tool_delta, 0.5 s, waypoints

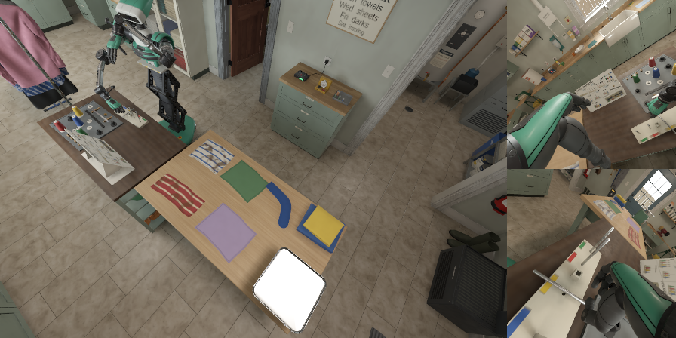R -1052 1404 1416, 1 100 -1, 87 -1 -49, 9, tips 18 29 106, 18 64 107, 6 43 74, -10 40 66, -21 39 60. L -840 876 1392, 1 100 0, 49 0 87, 96, tips 15 12 123, 21 -106 124, 4 -106 125, -13 -107 122, -28 -104 102. Base. Camera 1476, 7 84 53, 100 -8 0

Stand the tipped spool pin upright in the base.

R499499557501502500500t500500500i500500500m500500500r500500500l500500499 L500500500500500500500
